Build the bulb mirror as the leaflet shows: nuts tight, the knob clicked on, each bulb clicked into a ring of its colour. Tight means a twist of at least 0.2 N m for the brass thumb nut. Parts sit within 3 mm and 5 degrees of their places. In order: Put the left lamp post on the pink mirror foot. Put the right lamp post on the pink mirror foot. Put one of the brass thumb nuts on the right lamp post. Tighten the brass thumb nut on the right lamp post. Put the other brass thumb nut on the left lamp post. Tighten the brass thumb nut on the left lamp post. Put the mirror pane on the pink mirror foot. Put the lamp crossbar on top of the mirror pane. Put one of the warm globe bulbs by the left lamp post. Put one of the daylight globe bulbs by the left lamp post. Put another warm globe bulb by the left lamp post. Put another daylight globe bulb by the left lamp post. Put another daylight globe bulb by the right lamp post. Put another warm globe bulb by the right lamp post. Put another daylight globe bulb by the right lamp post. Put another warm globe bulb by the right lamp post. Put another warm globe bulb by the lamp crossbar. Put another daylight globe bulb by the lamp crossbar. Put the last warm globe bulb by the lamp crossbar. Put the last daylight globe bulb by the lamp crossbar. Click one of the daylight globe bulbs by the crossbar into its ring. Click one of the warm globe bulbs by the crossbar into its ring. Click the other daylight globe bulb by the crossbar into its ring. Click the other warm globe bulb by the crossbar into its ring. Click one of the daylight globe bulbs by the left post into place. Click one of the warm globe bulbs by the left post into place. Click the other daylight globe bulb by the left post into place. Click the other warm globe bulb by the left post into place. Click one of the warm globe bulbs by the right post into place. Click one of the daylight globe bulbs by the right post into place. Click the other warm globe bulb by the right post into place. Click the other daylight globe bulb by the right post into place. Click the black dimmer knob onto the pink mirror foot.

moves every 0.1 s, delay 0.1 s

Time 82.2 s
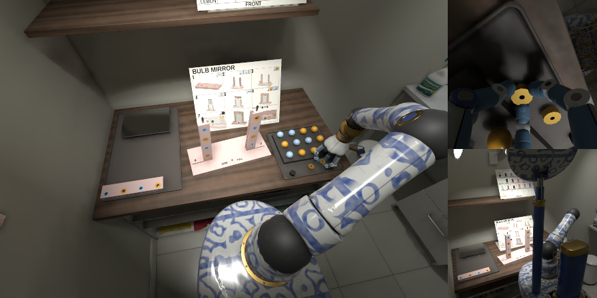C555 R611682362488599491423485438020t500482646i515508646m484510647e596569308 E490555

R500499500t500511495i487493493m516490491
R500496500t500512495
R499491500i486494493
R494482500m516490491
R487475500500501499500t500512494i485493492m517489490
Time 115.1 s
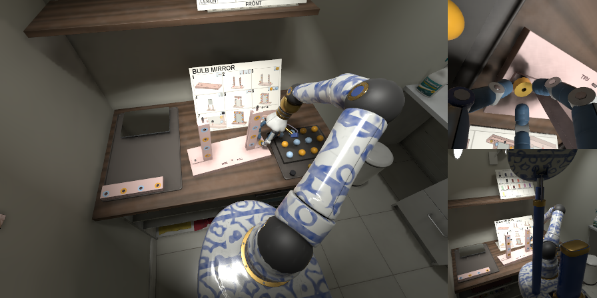C555 R547672385466593489411464472027t500479647i519511647m481511647e577566326 E490555

hold
R491503505
R483505507
R487504499
R497501487
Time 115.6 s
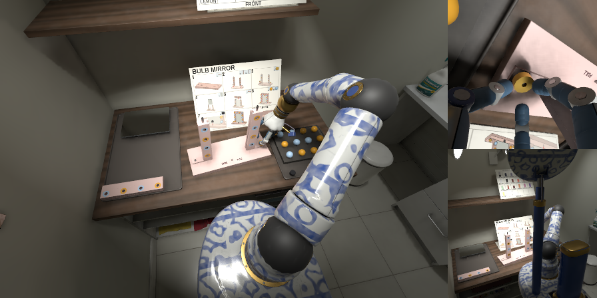C555 R544673386466593489411464472028t500478647i519511647m481511647e575567328 E490555

R503500477
R504500475
R507497495t500505498
R510494519t500504498
R500499524t500501499
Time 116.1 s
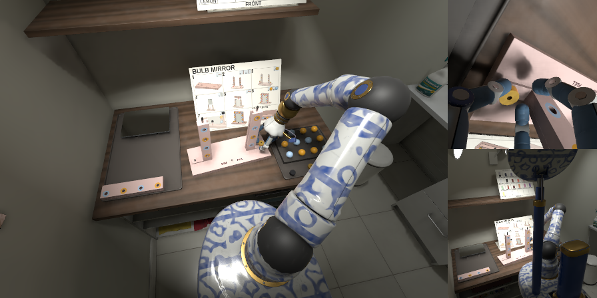C555 R545673380466594490411465472028t500477647i519511647m481511647e577563324 E490555

R488504515
R488504499t500499501
R497502486
R503500478
R505499476
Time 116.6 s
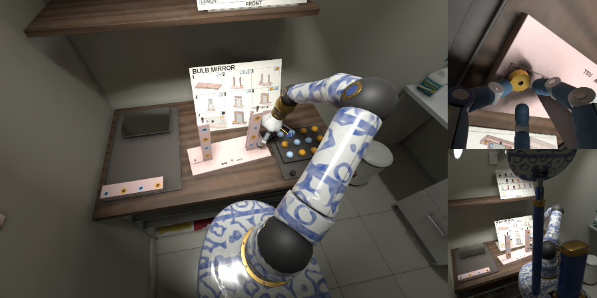C555 R543674385466594490411465472028t500477647i519511647m481511647e575565327 E490555

R509497494t500502499
R510495516t500505498
R501499522
R490504512t500501500
R489504498
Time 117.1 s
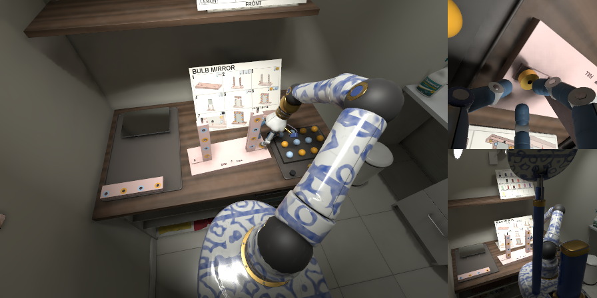C555 R546673385466593489411464472028t500478646i519511647m481511647e576566326 E490555

R495502487500501500500
R501500481
R504498482
R508497497
R510495515
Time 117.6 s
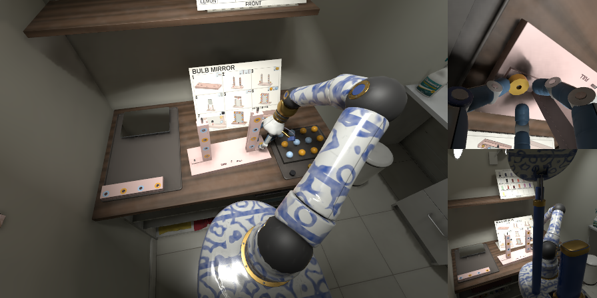C555 R544674380466594490411465473030t500474648i519511647m481511647e576563324 E490555

R501499521
R491504512
R490503498
R495501488
R500500481e507492489
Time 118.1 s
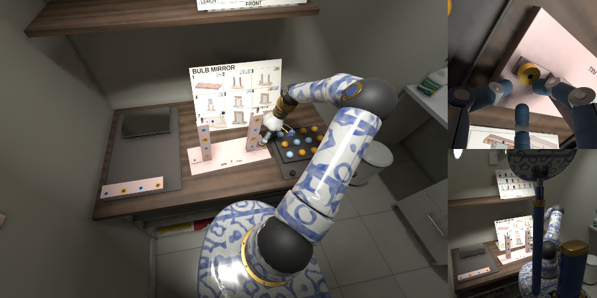C555 R544674385466593489411464473028t500478647i519511647m481511647e575566327 E490555

R503499481
R508497498
R511495515
R508496517
R503499507
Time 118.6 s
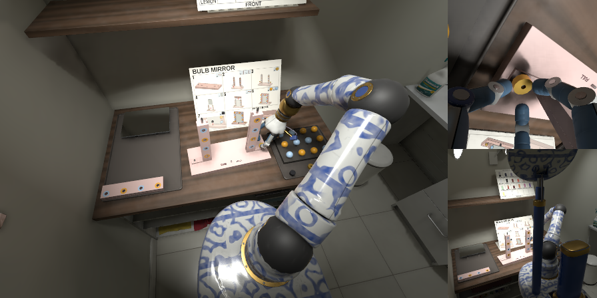C555 R546673383466593490411464473028t500478647i519511647m481511647e578565325 E490555

hold
hold
R498500496503494494500t500497500i502502500m498502500
R495501491505488488500
R493502489506484486500
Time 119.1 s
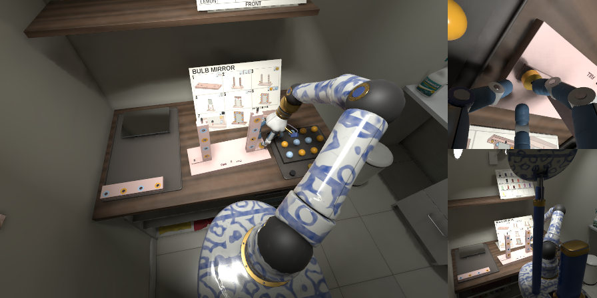C555 R547673384469595490411467470028t500478647i519511647m481511647e576565325 E490555

R494504490506482487500
R497506494504480492500
R498508498502480497500t500503500i498498500m502498500
R500506500500488499500t500505500i496497500m504497500
Rt500505500i496497500
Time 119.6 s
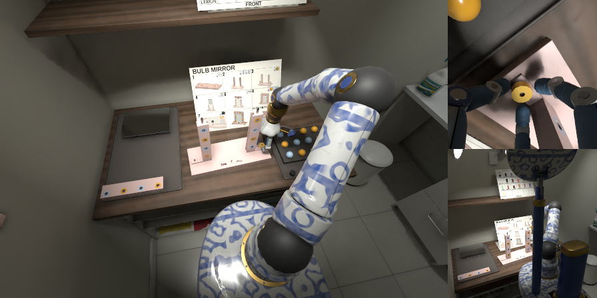C555 R545676380489599492422486439032t500476647i521512647m479512647e569560326 E490555

Rt500505500i495498500m504498500
R500500500500500500500t500505500i495498500m505498500
Rt500504498i495498498m505497498
Rt500510495i487492492m514492492
Rt500517490i478487485m523487485
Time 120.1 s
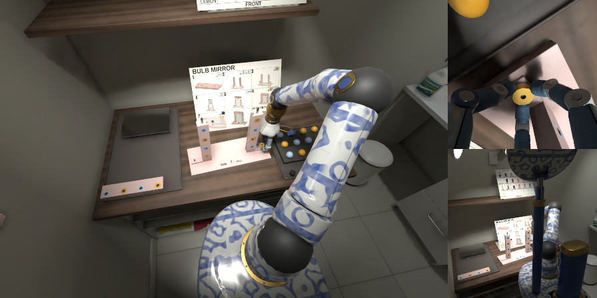C555 R545676380490599491424486436021t500482647i516510647m483510647e569560327 E490555

Rt500519489i476486483m525486483
R500499500500505500500t500518490i477486484m524487484
R500499500500509500500m524488485
R500499499500511500500t500516491i478487485m522488486
R501499499500512500500t500518491i475487484m523487485
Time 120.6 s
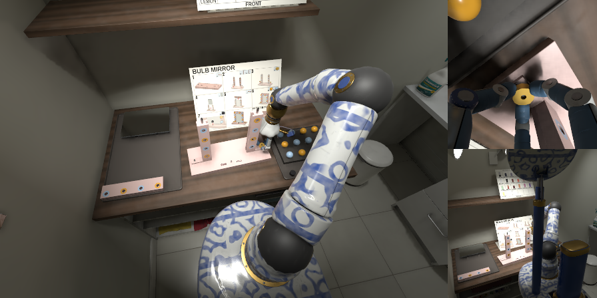C555 R545676380489599492419486443018t500484645i516508646m485509646e568560327 E490555

R501499499500512500500t500520489i472486481m526485482
R501499499500512501500t500523487i469485478m528482479
R500499499500512501500t500524486i467484476m528481478
R500499499500512500500i467485476
R500499499500512500500i466486476m527480478
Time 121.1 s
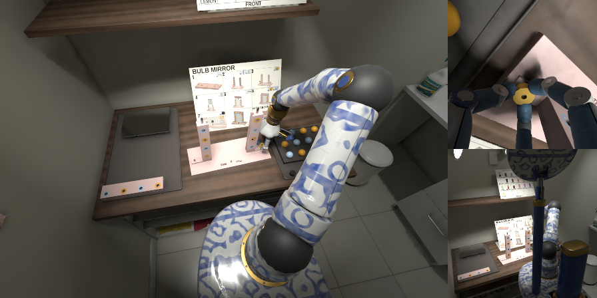C555 R545676380487599495409486462018t500484645i517506646m487511645e567558326 E490555

R500499499500512500500
Rt500519490i471492483m520481484
Rt500516492i475495487m518481486
Ri475496486m518480485
Rt500519490i471495483m521478482
R500499500500502500500t500522487i467492479m525476478
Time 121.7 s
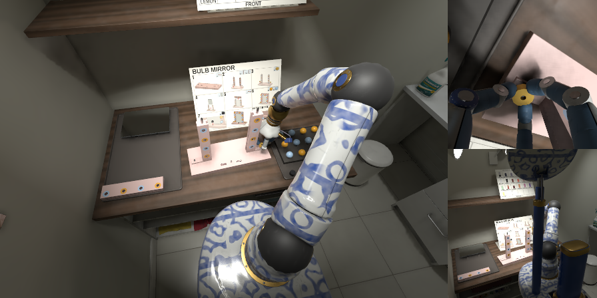C555 R545676380487599496405486473018t500484645i516505645m486512646e566557326 E490555

R500499500500506500500t500524486i466492477m527475476
R500499500500509501500
R500499501500511501500i466493477m526474475
R500499501500512500500
R500499501500513500500
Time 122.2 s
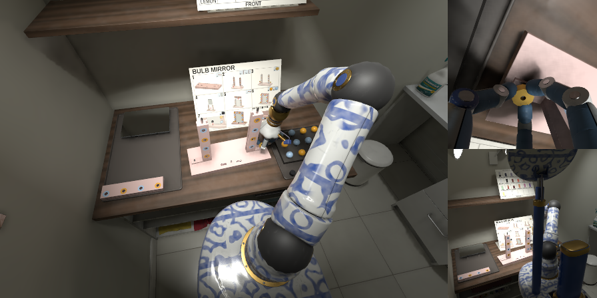C555 R545676380486599498402486484017t500484645i516504645m486512646e565556325 E490555

R500499501500513500500t501523486i465494477m526472475
R500499501500513500500
R500499501501512500500t501523486i465495477m525471475
R500499501501512501500
R500499501500512501500t501523486i464496477
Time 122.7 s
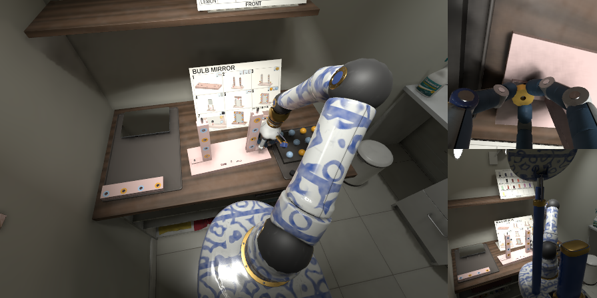C555 R546676380487599501401487506017t500484645i515504645m486512646e563554325 E490555

R500499501500508500500
Rt501522487i464497478m524470475
hold
Rt501522487i464498478
Rt501517490i471496483m522477480
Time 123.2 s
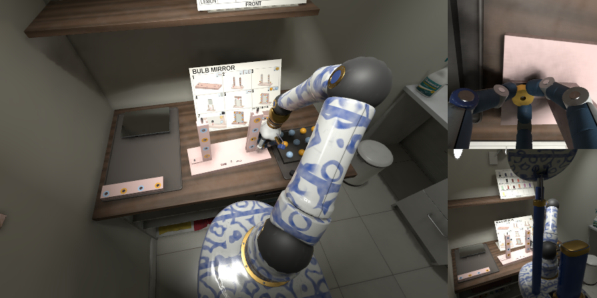C555 R545677380487599502402486516017t500485645i515505645m486511646e562554324 E490555

R500499502500497500500t500506497i490498496m508492495
R500499502500491500500t500499500i501500500m500501500
R500499502500476500500t500499500i501501500m499501500
R500499502500462500500t500499500i501502500m498501500
R500500502500456500500t500499500
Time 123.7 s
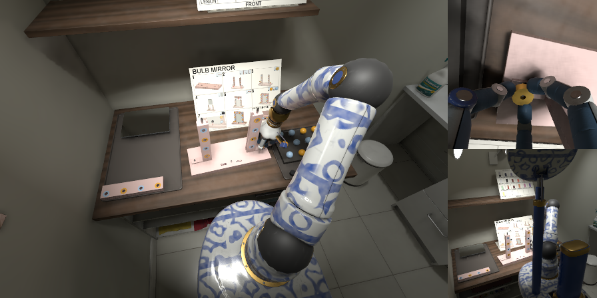C555 R545676380487599500401487499022t500482646i518505646m484512646e564555325 E490555

R500500501500457500500t500498499i502501499m497502499
R500500500500467500500t500497499m498502500
R500500500500478500500t500501501i499503500m501497500
R500500500500489500500t500501502i500504501m501496501
R500500500500496500500i501504501m502496500
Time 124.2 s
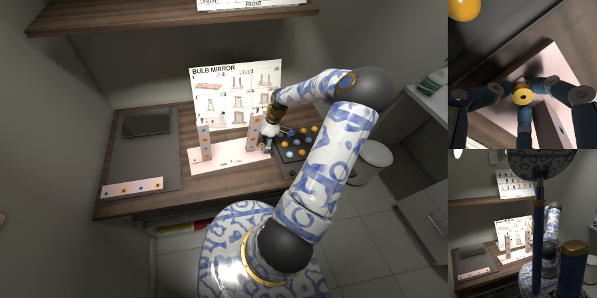C555 R545676380489599492422486439027t500479645i520508645m482514646e569560327 E490555

Rt500504500m503497500
Rt500504500m502498500
Rt500509496i488494495m511493494
Rt500515492i480489490m519488488
Ri481489490m519488488
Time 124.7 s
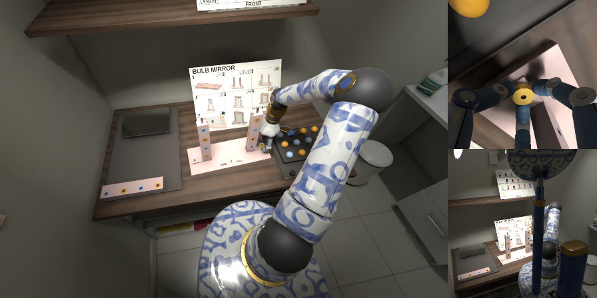C555 R545676380489599491424486436021t500483647i517510645m484510646e569560327 E490555

R500499499500501500500t500517491i481490489m522486486
R500499500500505500500t500517491i480490489m523486485
R500499500500509500500
R500499499500511500500m522485485
R500499499500512500500t500519489i476490486m524483482
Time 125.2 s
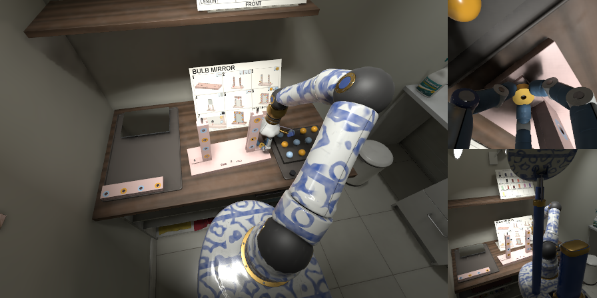C555 R545676380489599493419486443019t500484646i517507645m486510646e568560327 E490555

R500499499500512500500t500522487i473489483m527481479
R500499499500512500500t500524485i470489480m529478476
R500499499500512500500i469490480m528477476
R500499499499512500500i468492480m526476476
R500499499500512501500m526475476
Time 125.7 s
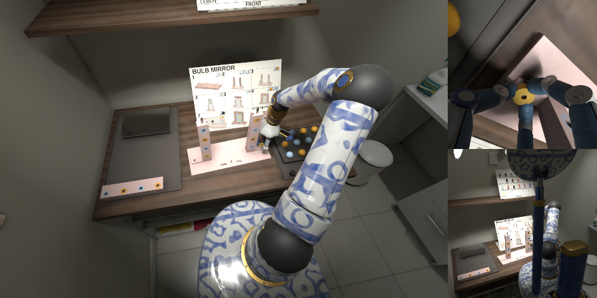C555 R545676380488599495409487461018t500485645i518504644m488513646e567558326 E490555

R500499499500512501500
R500499499500508500500i467495480m525473476
hold
Rt500523486i466496480m524471475
hold
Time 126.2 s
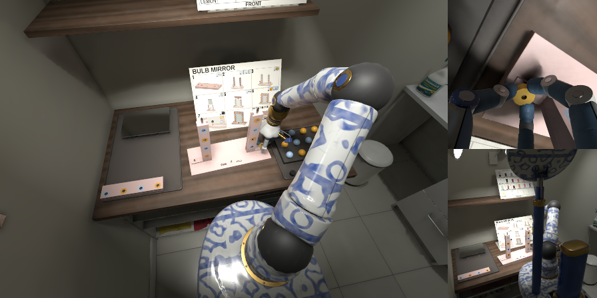C555 R546677380487599497405487473018t500485645i518504644m488513645e566557325 E490555

R500499499500502501500
R500499499500506501500i466497480m523470475
R500499499500510500500
R500499499500512500500
R500499499500513500500i470490481m523469474
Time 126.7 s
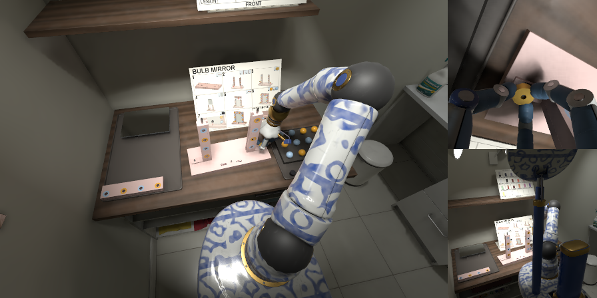C555 R545676380487599498403487481018t500484645i513513644m488512645e566556325 E490555

R501499499500513501500i474486482m523470475
R501499499499513501500
R501499499499514500500
R501499499500514500500
R501499499500513500500i475486483
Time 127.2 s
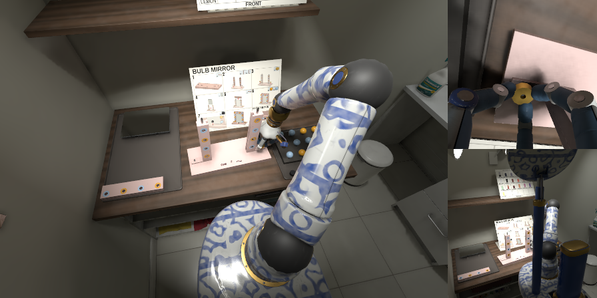C555 R545676380487599500401487503018t500483645i513513644m488511645e564555325 E490555

R501499499500512501500
R501499499500509501500
hold
Ri474486483m522469475
hold
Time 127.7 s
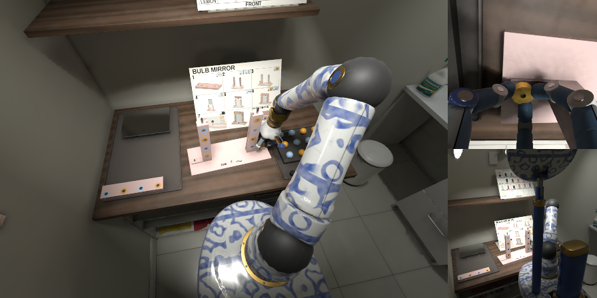C555 R545676380486599503402486516018t500483646i514512645m488511645e562554324 E490555

R501499499500501500500t500519490i480489488m520476481
R501499499500498500500t500507497i493496497m507492496
R500498498500496500500t500499500i499500499m502508501
R501492498t500498500i500500499m501508501
R502486498500502500500t500497500i501500499m500507500
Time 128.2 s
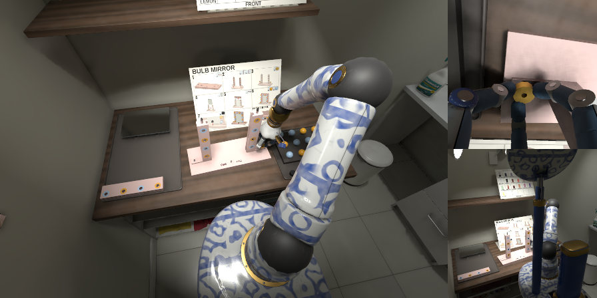C555 R545676380486599502402486512021t500483646i516513645m484504646e562554324 E490555

R502482499500504500500t500497500m500504500
R502484499499503500500t500496500i504501501m496505500
R501490500500502500500t500496501i504500502m495503501
R500496500i504499502
R500499500t500498501m497500501
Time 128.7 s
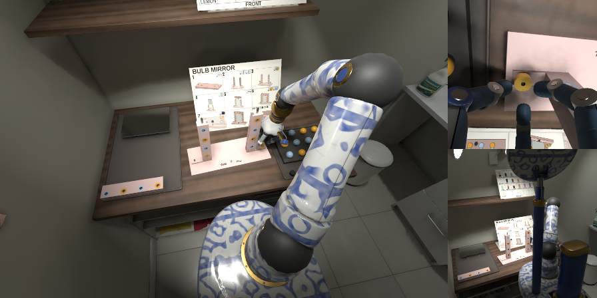C555 R546669380487599503402486517029t500478646i519513646m482512646e561550320 E490555

hold
R501499500t500499500i501500500
R504496499m499500500
R510492497t500498500i501501500m498501500
R523490490499499500500
R535491483498498501500t500499500i501500500
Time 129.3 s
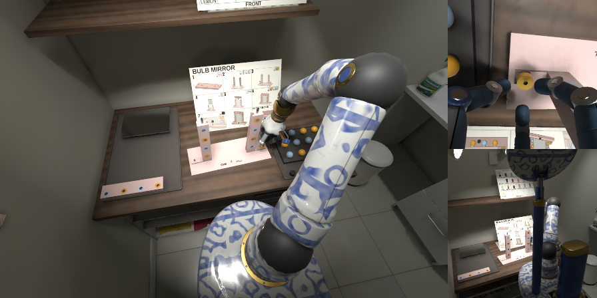C555 R548667379487599503402486517032t500476647i521513646m479512646e562549319 E490555

R548496476
R556501471499498500500
R558506468
R558510468500498499500
R557512471500498499500
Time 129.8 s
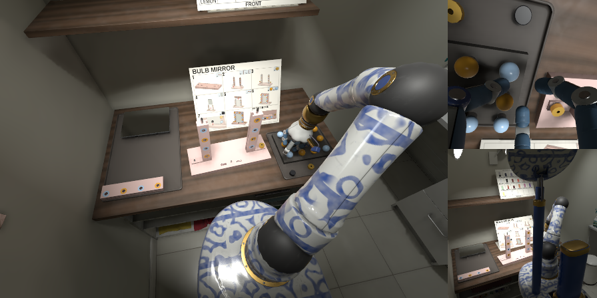C555 R573666367486599501402486514035t500475647i522513646m478513646e573547308 E490555

R552512477500498500500
R540510484501498500500
R527507490501498500500
R513504496
R505501499
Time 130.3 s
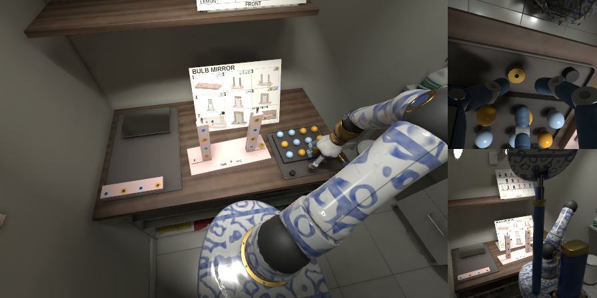C555 R597672356485599502402485510035t500475647i522513646m478513646e585552301 E490555

hold
hold
hold
hold
R498507501
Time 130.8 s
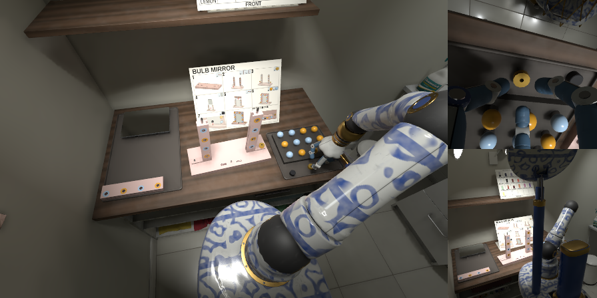C555 R598672355485599502402485510035t500475647i522513646m478513646e585552301 E490555

R497515501
R498519501
R499519501t500503500i498499500m502499500
R499515500t500505500i496498500m504498500
R499510500t500505500
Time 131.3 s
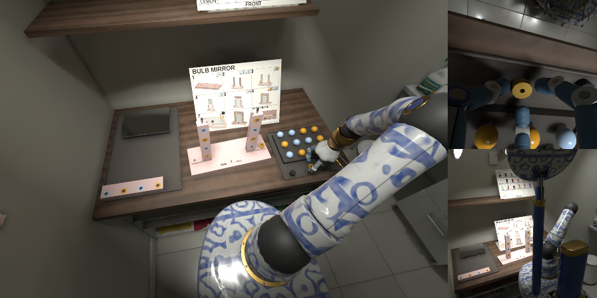C555 R597680356485599501402485510033t500476647i521512647m479513646e588556304 E490555

R499505500t500505500i496498500m504497500
R500502500t500505500i496498500m504497500
Rt500505500i496498500m504497500
Rt500499500i498499500m501500500
Rt500505497i492495496m508496496
Rt500511494i485491491m515491491
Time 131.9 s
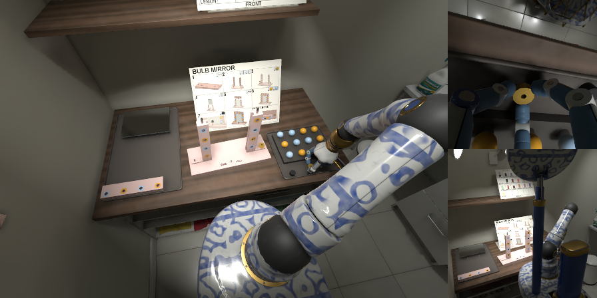C555 R597682356485599502402485510022t500482647i517510647m483510647e588558305 E490555

R500499500t500517492i480488488m520488488
R500494500
R499489500t500515493m518490490
R493481499499503502500
R485475497497507504500
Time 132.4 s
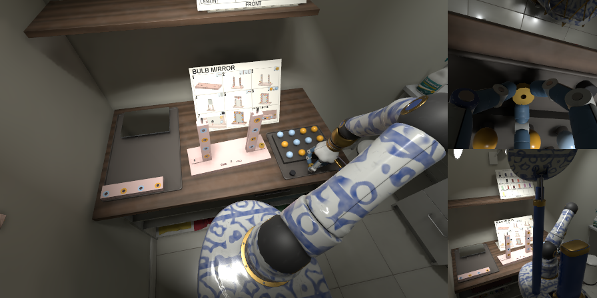C555 R597680356485599502402485510019t500484646i516509646m485508646e588556304 E490555

R471474496495514506500
R457477495493521508500
R447480496491525507500
R442483497489527506500
R440487500488528504500
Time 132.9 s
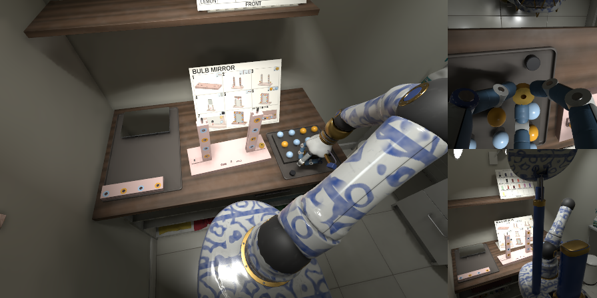C555 R579668354476597498411479540019t500484646i516509646m485508646e578547302 E490555

R441491502488528501500
R443494503489528498500
R446496503491526496500
R449497502493524494500m518491490
R451498500494523493500
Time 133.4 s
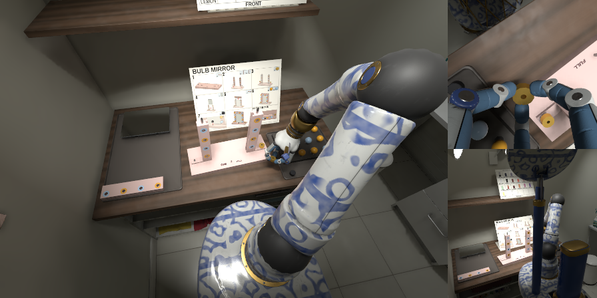C555 R549663354474596492442491581019t500484646i516509646m485508646e560540307 E490555

R453500498495522493500
R455501496496521493500
R457501495497521493500
R458500493497520493500
R459500491498519493500
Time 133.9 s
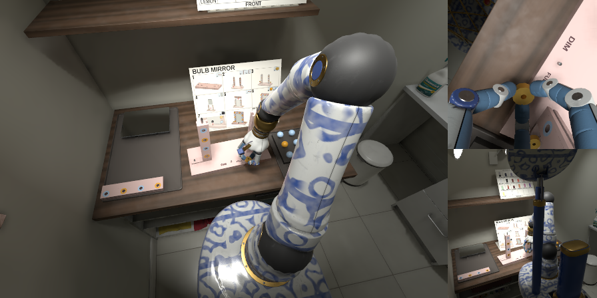C555 R525663353485599492478505597019t500484646i516509646m485509646e542537309 E490555

R460501490499519493500
R461501489500519493500
R462501489500518492500
R462501489500518493500
R462501488501519493500
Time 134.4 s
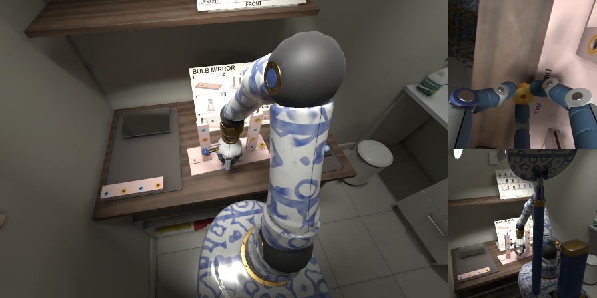C555 R504664348497600493513507599019t500484646i516509646m485509646e526536307 E490555

R462501489502519493500
R462501490503520493500
R463502493504522493500
R463502498505524494500
R465504507507525495500
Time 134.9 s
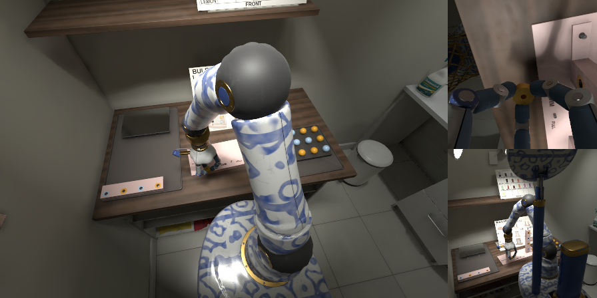C555 R484665343509600496548499587019t500484646i516509646m485509646e509538304 E490555

R468505517508527496500
R475506528508527499500
R482507537508526502500
R491506534507519503500
R495504525505513503500
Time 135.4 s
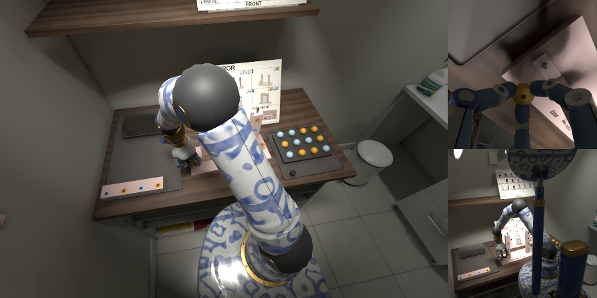C555 R469668354514599503583486554019t500484646i516509646m485509646e495546307 E490555

R499502514
R500500505501502501500
hold
hold
R502504500
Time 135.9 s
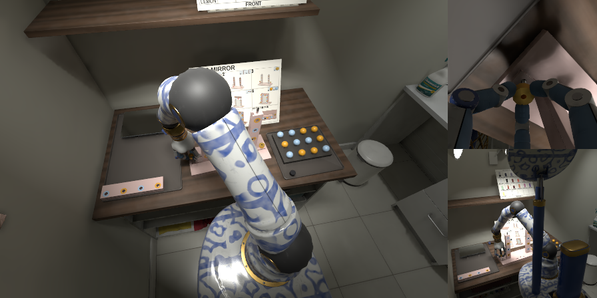C555 R468669361513599506589486543019t500484646i516509646m485509646e493549309 E490555

R504507500e502502505
R505510501500499500500
R506511501500497500500i480488488m518492491
R504509500500494500500
R502506499500491500500
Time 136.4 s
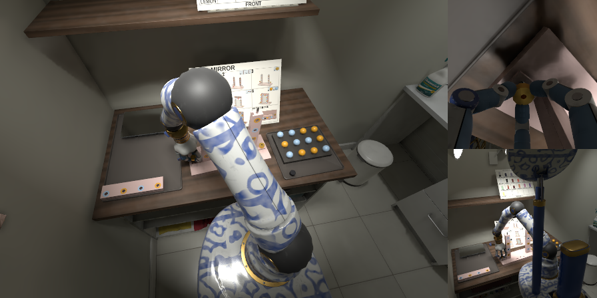C555 R470673361512599506588486545019t500484646i516509646m485509646e493550312 E490555

R501505499501492500500
R500505500501495500500
R500503500500506500500
R500501501499518500500
R500501501499525500500
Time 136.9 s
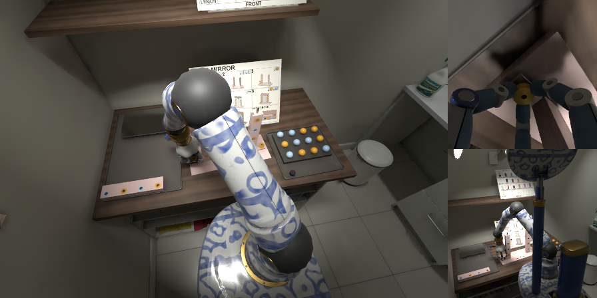C555 R470675361512599508585486551019t500484646i517509646m486510646e493551312 E490555

R500501501500528500500i479490488m516489491
R500501501500530500500
R501502501500530500500
R501502501500525500500
R501501501500519500500
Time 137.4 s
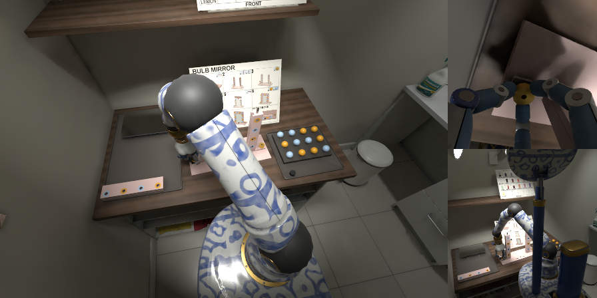C555 R470675361514599500599486504018t500484646i516509646m485509646e489554312 E490555

R501501501500511500500
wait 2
Rt501511495i484491491m513493493
Rt500504498i494497497m505497498
Rt500499500i501500500m499500500
Rt500499500i501501500m499500500
Rt500498500i501501500m499501500
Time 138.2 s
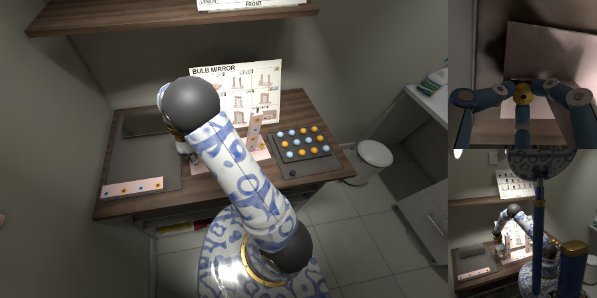C555 R470675362513599498598487487021t500482646i517509646m484509646e488555312 E490555

Rt500498500i502501500m498501500
Rt500495500i504502500m496503500
Rt500494500i503502500
R500500500t500496500
hold
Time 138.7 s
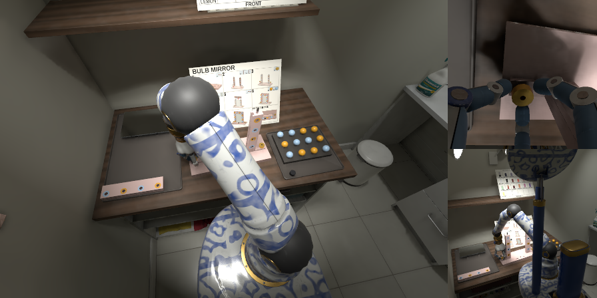C555 R470676362514599498598486487031t500476646i521512646m480512646e488555312 E490555

Rt500499500
R499496500500497498500t500503499i496498498m504497498
R498492499500493496500t500501500i499499500m501499500
R496492498500486491500i498499500m502499500
R495494497501479487500t500502499i496498499m504498499
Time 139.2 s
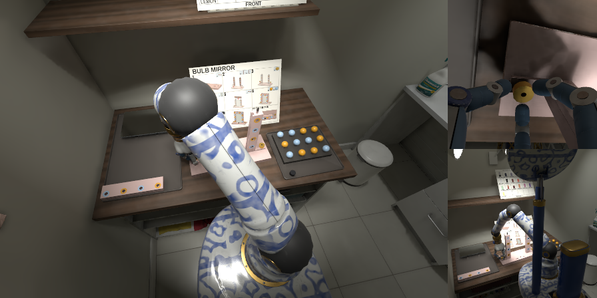C555 R470674361518598499598482494029t500477646i519511646m481511646e487555311 E490555

R494496497501477486500t500501501i500500501m500500501
R495497497501481488500t500501500i498499500m502499500
R498498499501489493500t500503500i497498499m503498499
Rt500500501i501501500m499500500
Rt500500501i502501501
